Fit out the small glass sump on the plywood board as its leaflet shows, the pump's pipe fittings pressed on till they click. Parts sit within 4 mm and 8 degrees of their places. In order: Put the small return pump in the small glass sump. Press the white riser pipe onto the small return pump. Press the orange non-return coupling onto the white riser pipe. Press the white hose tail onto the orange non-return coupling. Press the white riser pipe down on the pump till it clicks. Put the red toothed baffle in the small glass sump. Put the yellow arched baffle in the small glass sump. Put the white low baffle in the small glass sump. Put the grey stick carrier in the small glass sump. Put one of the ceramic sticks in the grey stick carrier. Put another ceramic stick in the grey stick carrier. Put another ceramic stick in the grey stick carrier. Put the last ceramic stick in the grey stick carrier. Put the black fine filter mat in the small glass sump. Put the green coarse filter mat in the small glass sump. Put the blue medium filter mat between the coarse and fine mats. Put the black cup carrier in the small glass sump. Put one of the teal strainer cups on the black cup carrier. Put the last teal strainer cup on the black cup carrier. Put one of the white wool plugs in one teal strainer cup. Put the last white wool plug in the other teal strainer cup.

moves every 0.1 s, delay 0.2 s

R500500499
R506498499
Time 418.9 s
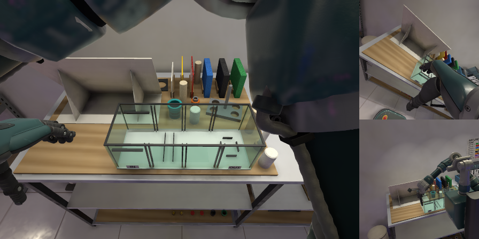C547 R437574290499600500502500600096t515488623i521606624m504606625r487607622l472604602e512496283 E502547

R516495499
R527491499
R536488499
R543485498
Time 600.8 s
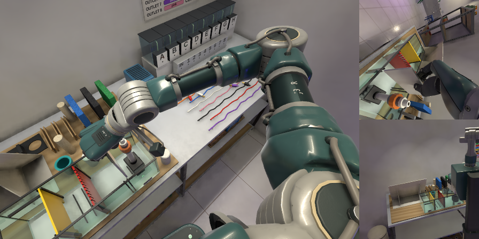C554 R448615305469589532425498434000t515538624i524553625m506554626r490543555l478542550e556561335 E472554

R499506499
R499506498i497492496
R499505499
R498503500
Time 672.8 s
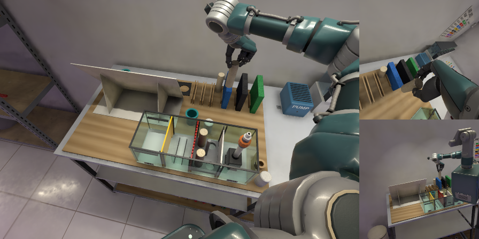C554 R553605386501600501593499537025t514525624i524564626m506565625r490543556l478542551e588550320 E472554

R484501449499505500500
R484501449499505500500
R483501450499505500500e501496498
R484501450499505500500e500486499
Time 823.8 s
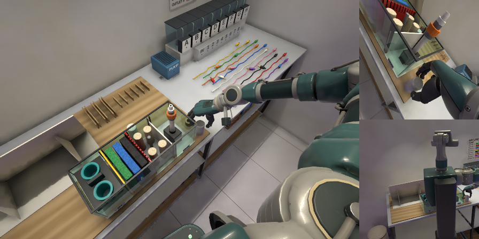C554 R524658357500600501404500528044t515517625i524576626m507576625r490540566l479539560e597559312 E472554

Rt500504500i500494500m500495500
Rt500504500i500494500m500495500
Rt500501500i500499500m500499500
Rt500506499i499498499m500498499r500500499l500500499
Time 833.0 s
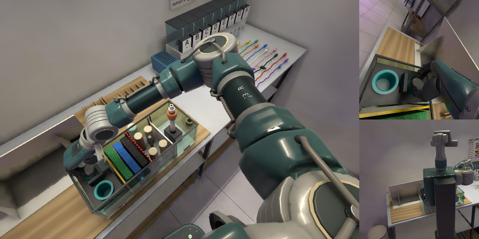C554 R428642301497600502406498465029t515524624i524567625m506568625r490543556l478542551e524565336 E472554

Rl500499503
Rr500498507l501498505
Ri500502500l500499504
Rm500501500r500501503
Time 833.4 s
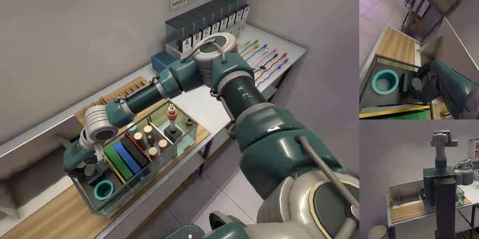C554 R428642301497600502406498465043t514517624i524575625m506576625r490541560l478540555e524565336 E472554

Rr500500502l500500502
Rr500500502
Rr500499502l501500502
hold
R500495499
R500486499e500489501
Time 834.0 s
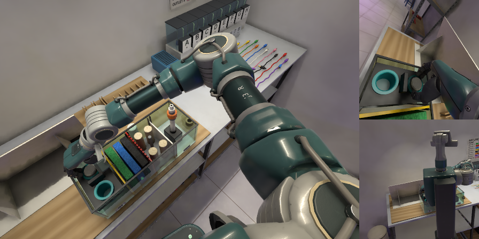C554 R428642301497600502406498465045t514517624i524576625m506576625r490541566l479539559e524565336 E472554

R501475501e503482502
R503468506e509478503
R508469517500499499500t501496500i500505500m500504500e515481503
R513476531
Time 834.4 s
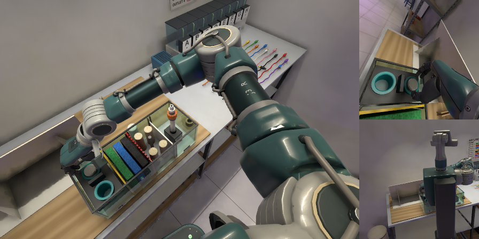C554 R429633303497600502406498465045t514517624i524576625m506576625r490540566l479540559e526559337 E472554

R518486542500498499500
R520494546
R520499546499498500500
R519501545500498500500
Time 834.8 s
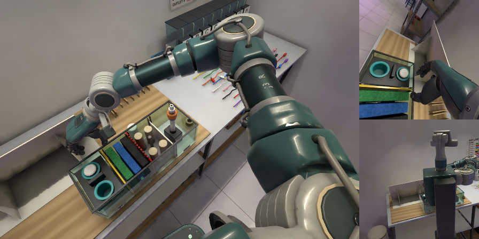C554 R436626319498600502407499463053t515513624i524581625m506580625r490540566l479540559e537556337 E472554

R519504545500497499500e514509499
R519508544
R518516542500498499500
R516526537500498499500
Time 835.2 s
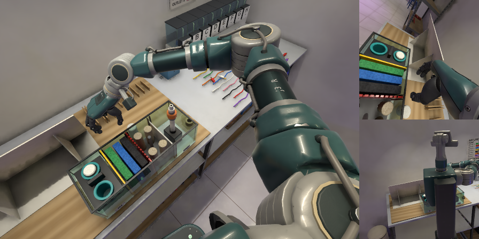C554 R444627338498600501408499460053t515513624i524581625m506580625r490540566l479540559e544560337 E472554

R512533529
R508535519501499500500
R504533509501498500500e491518497
R501527503e492512497
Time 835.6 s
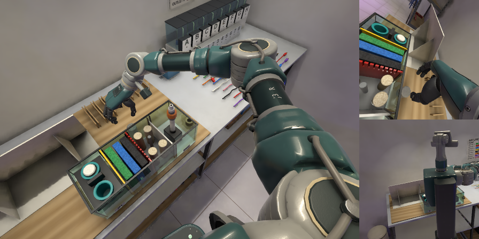C555 R450640351499600500409499458053t515513624i524581625m506580625r490540566l479540559e544569335 E472554

R500520500
R500514499
R500507499
hold
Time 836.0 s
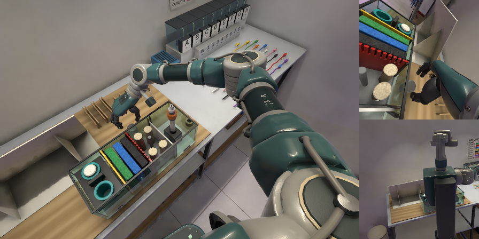C554 R451650353499600500410500457053t515513624i524581625m506580625r490540566l479540559e541574335 E472554

R500500498
R500500499
hold
hold
hold
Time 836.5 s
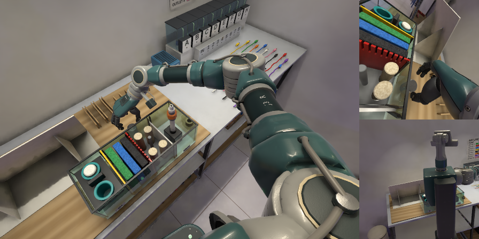C554 R451651353499600501410500457053t515513624i524581625m506580625r490540566l479540559e541575335 E472554

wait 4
R501505498
R502511498
R501514498500500499500
R500513498
R500511498
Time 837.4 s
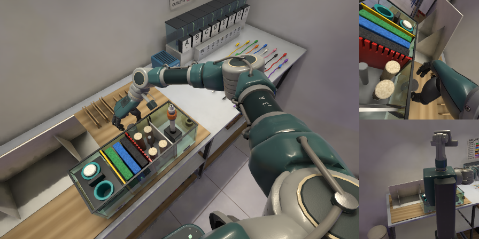C554 R451654353499600500410500457053t515513624i524581625m506580625r490540566l479540559e540577334 E472554

R500507498
R500503499
hold
hold
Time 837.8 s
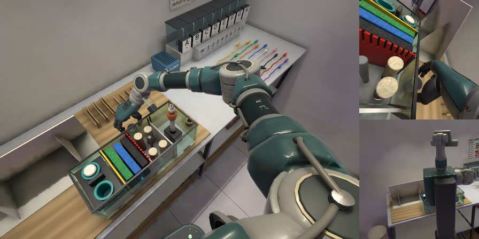C554 R451658352500600500410500457053t515513624i524581625m506580625r490540566l479540559e540579333 E472554

Rt500504500i500497500m500497500
Rt500506500i500495500m500495500
Rm500495500
Rt500504500i500495500m500495500
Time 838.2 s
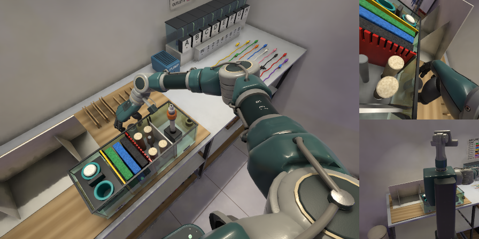C554 R451658353500600500410500457047t515516624i524578625m506578625r490540566l479540559e540579333 E472554

Rt500504500i500496500m500495500
Ri500496500m500495500
Rt500504500i500496500m500495500
Rt500499500i500496500m500501500
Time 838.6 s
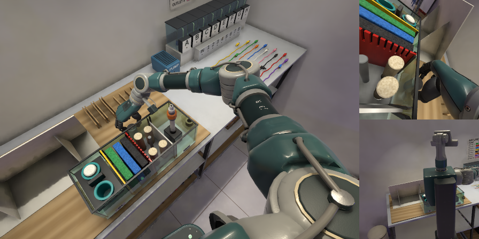C554 R451658353500600500410500457037t515520624i524573625m506572625r490540566l479540559e540579333 E472554

Ri500496500m500501500
Rt500505499i499500500m500497499
Rt500511499i499499500m500495499r500500498l500500498
Rt500507499i500501500m500497499r500500497
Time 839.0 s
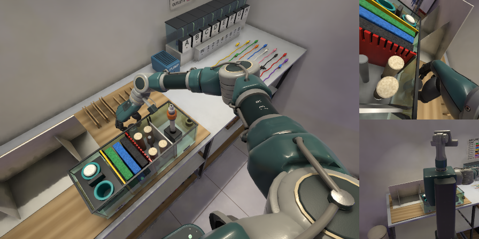C554 R451658353500600500410500457036t515519624i524570625m506571625r490540566l479540559e540579333 E472554

Rt500506499i500498499m500497499r500500497l500500497
Rt500506499i500497499m500496499r500500497
Rt500506499i500496499m500495499r500500497l501501498
Rt500507499m500495499r500500497l501501498
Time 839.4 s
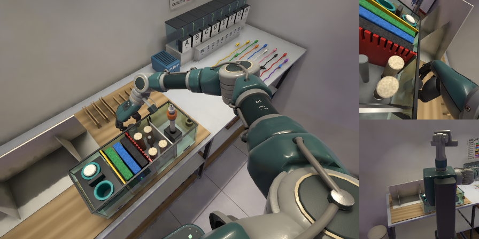C554 R451658353500600500410500457034t516522624i524571625m506570625r490540562l479540556e540579333 E472554

Rt500508499r500500497l500501498
R499498498m500495499l500500498
R499492498t500509499i499496500r500501498l500500498
R500485499t500509498m500494498r500501498l500501498
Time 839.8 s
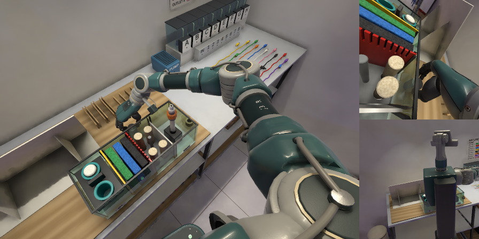C554 R451658353500600500410500457032t516523624i524570625m506569625r490540559l479541553e540579333 E472554

R500475499500499500500t500509498i500495499m500494498
R500466499t500509498i500495499m500493498r499501499l500501499e507481504
R500455498500498500500t500509498r499501499e508475505
R500448496500497500500t500510498e507473505
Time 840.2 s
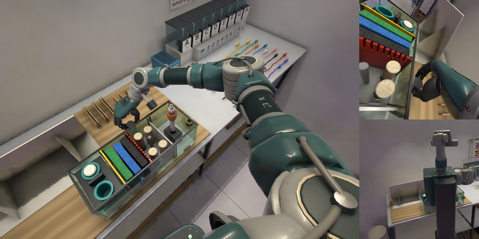C554 R451649353500600500410500456030t516524624i524568625m506568625r490541557l478542552e542574335 E472554

R499445492500497500500r500501499e507473504
R498446486500497500500t500511498e507473503
R497451475500497500500i499496499
R496458465499496499500m499494498
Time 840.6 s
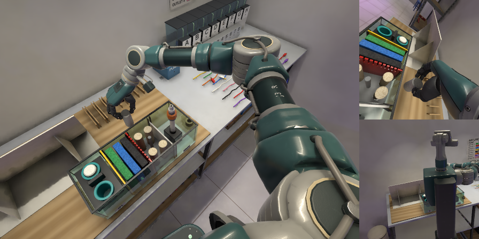C554 R451626350499600501412500452028t516525624i524567625m507568625r490542556l478542551e546562336 E472554

R495468456499496499500
R494478450500496500500
R493489445500496500500e499490501
R493497444500496500500e494492501
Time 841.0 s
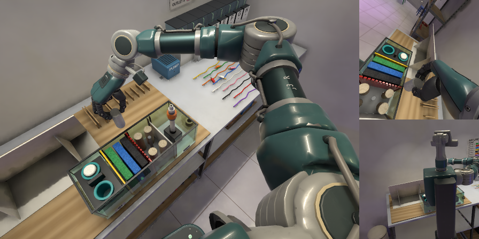C554 R449612333500600501415500448027t516526624i523567625m506567625r490543556l478542551e548555337 E472554

R493502443499496500500e491495501
R493504443499497500500e486496501
R493505443500497500500e481496501
R493506445500497500500e479496501
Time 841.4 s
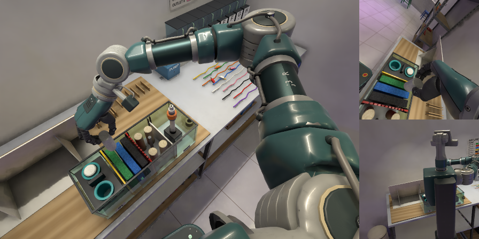C554 R446612310500600500418500443026t516526624i523567625m506567625r490543556l478542551e544551337 E472554

R494510451500497500500e479498501
R496516460
R497519473499499500500t499510498i500495500m500494499
R498521484499499500500
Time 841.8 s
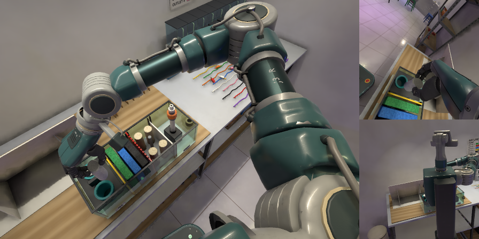C554 R444617290500600501420501440026t516526624i523567625m506567625r490543556l478542551e534551338 E472554

R499516493500499500500
R500511497
R499505499
R499503499
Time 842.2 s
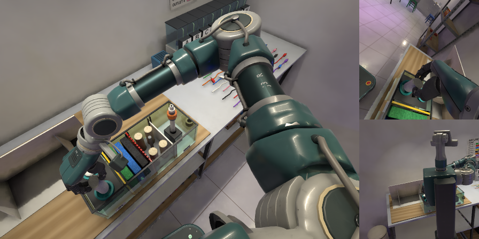C554 R443624286500600500421500439026t515526624i524566626m506567625r490543556l478542551e531555337 E472554

hold
hold
R500500498
hold
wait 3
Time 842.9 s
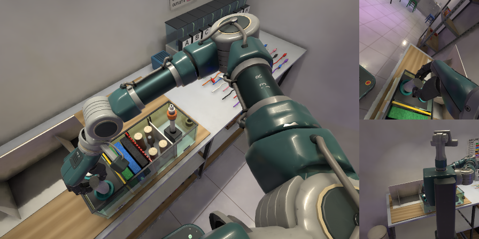C554 R443625286500600500421500439025t515526624i524566626m506567625r490543556l478542551e531555337 E472554

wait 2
R500500499500501501500
R499501499499502501500
R499502498499503501500
R499502498499504502500
R499505498499504502500
R499507498499503501500
